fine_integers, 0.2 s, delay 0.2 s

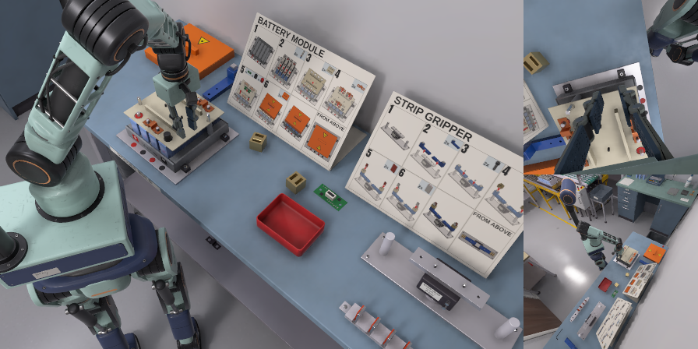R 211 -289 1017, 0 0 -100, -50 87 0, 29. Base. Camera -651 -237 1914, 58 -17 -80, -30 -96 0
21099,-28918,101674,8099,-30353,67,2884,0,0,0

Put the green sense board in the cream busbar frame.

15539,-37166,101672,7920,-30325,20,2577,0,1,3
